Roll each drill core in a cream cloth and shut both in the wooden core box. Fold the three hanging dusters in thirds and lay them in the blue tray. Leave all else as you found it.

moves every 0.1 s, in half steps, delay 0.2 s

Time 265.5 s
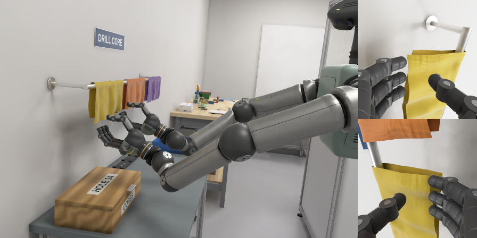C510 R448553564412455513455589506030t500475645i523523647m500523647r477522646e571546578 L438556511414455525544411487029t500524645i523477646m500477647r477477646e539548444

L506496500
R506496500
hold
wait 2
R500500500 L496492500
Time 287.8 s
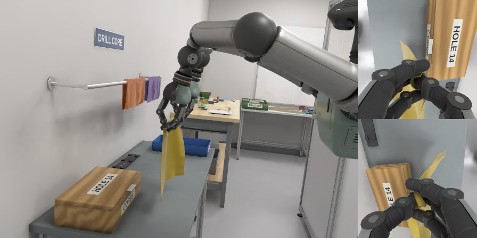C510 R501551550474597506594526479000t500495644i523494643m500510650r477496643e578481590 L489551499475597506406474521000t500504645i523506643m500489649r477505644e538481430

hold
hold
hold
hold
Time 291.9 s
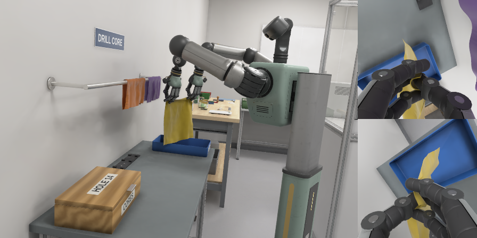C510 R523552731480597517573526437000t500495644i523494643m500510650r477496643e608481726 L489551692481597517427474563000t500504645i523506643m500489649r477505644e499481602

B526468476
B522474480
B517480485
B512485489
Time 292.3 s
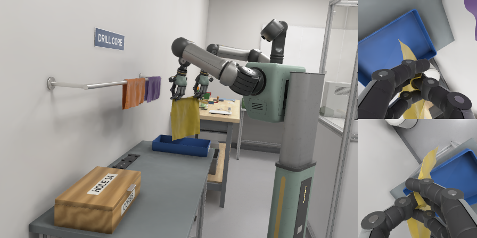C510 R535551759482597519568526431000t500495644i523494643m500510650r477496643e620481748 L498551722482597518432474569000t500504644i523506643m500489649r477505643e501481633

B508490492
hold
hold
hold
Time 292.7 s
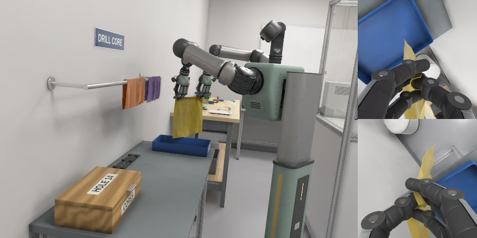C510 R541551769482597519566526429000t500495644i523494643m500510650r477496643e626481757 L502551733483597519434474571000t500504644i523506643m500489649r477505643e503481647

hold
hold
hold
hold
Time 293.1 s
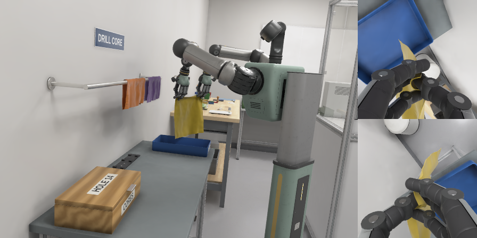C510 R540551768482596520566526429000t500495644i523494643m500510650r477496643e626481757 L502551732483597519434474571000t500504644i523506643m500489649r477505643e503481648

hold
hold
hold
hold
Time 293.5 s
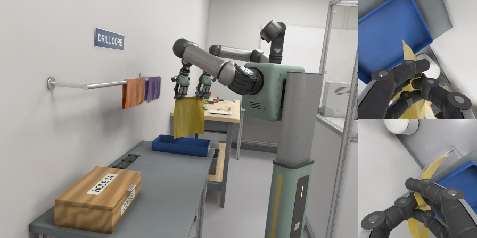C510 R540552769482597519566526429000t500495644i523494643m500510650r477496643e626481757 L502551733483597519434474571000t500504644i523506643m500489649r477505643e503481648

hold
hold
hold
hold
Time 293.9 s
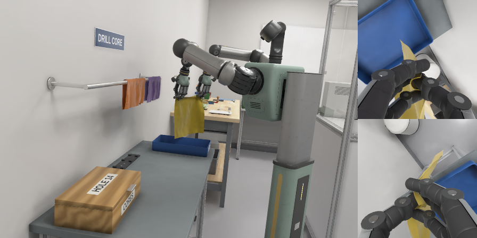C510 R540551769482596519566526429000t500495644i523494643m500510650r477496643e626481757 L502551733483597519434474571000t500504644i523506643m500489649r477505643e503481648

hold
hold
hold
hold
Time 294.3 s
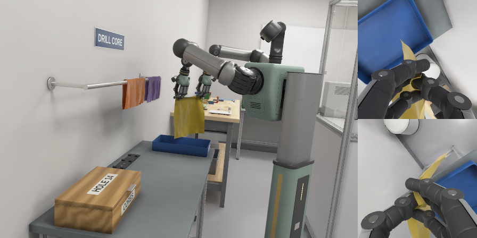C510 R540551768482596519566526429000t500495644i523494643m500510650r477496643e626481757 L502551733483597519434474571000t500504644i523506643m500489649r477505643e503481648

hold
hold
hold
hold
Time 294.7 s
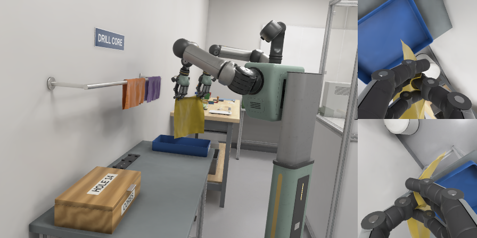C510 R540551768482597519566526429000t500495644i523494643m500510650r477496643e626481757 L502551733483597519434474571000t500504644i523506643m500489649r477505643e503481648

hold
hold
hold
hold
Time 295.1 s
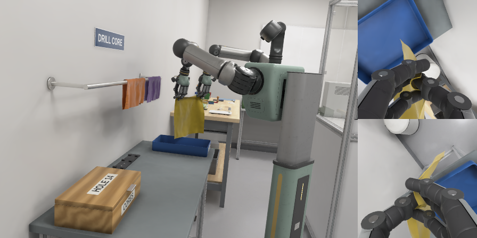C510 R540551768482596519566526429000t500495644i523494643m500510650r477496643e626481757 L502551733483597519434474571000t500504644i523506643m500489649r477505643e503481648

hold
hold
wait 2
R509498491500508500500e496492494 L502498502498508500500e508492506
R515498483498516500500e499482490 L502498508498516502500e513482509
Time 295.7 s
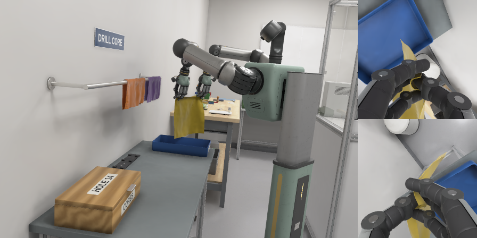C510 R540551768482596519566526429000t500495644i523494643m500510650r477496643e626481757 L502551733483597519434474571000t500504644i523506643m500489649r477505643e503481648

R517498479498518500500e499478488 L502498508498518502500e517478513
R517498479496518498500e497478488 L502498508496518502500e519478511
R517498479496518498500e497478486 L499498510496518502500e521480513
R517500481498520500500e499476486 L499498510496520502500e517488515
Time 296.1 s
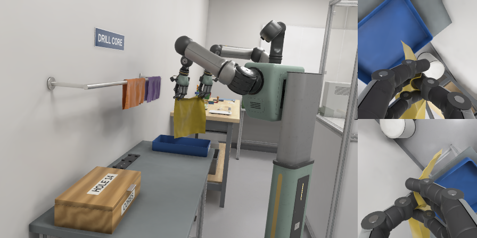C510 R543551765485597520558525422000t500495644i523494643m500510650r477496643e627477756 L501551735484597519442475578000t500504644i523506643m500489649r477505643e505478648

R517500481498520500500e499478486 L499500510496520500500e513498515
R519498479496520498500e497478484 L501498510496520500500
R519498477496520498500e497478484 L499498510496520502500
R519498477496522498500e497478484 L501498510498522502500
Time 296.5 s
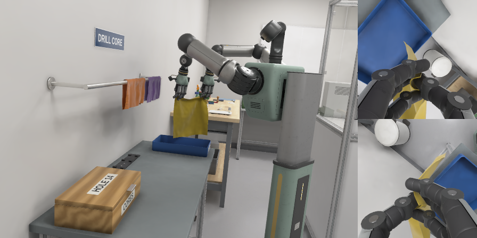C510 R546552761489597520546523414000t500495644i523494643m500510650r477496643e627472753 L501552737486597518455478586000t500504644i523506643m500489649r477505643e508474651

R520498475496522498500e497478484 L501498510496522502500
R516498475496522500500e497478482 L499498510496522502500
R512500475496522500500e491480479 L497500512496522504500
R506500472496522500500e485484479 L495502512496522504500
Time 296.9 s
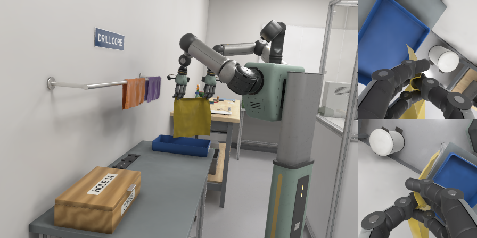C510 R550551756494598519531520407000t500495644i523494643m500509650r477496643e628466749 L501551740488598517470481593000t500504644i523506643m500489649r477505643e511474654

R500502468496524500500e481486477 L495502512496522504500
R496504468496524500500e479488477 L496502508496522502500
R494502468496522500500e479496483 L496502508498524504500
R494502470496522500500e480504493 L493502510498522504500
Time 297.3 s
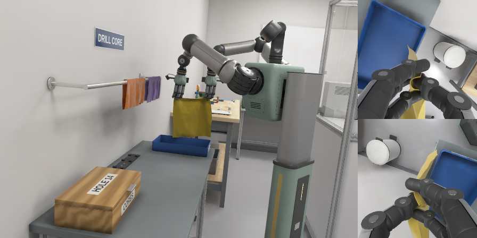C510 R551552751497599517514517403000t500496644i523494643m500509650r477496643e626462745 L500552743488598515487483598000t500503644i523506643m500489649r477505643e514474657

R496504470494522500500e480508495 L493502510496522504500
R496502472494522500500e483500489 L495502512496522504500
R498502472496522500500e483494483 L495502510496522504500
R498502470496522502500e485498487 L498504508496520502500
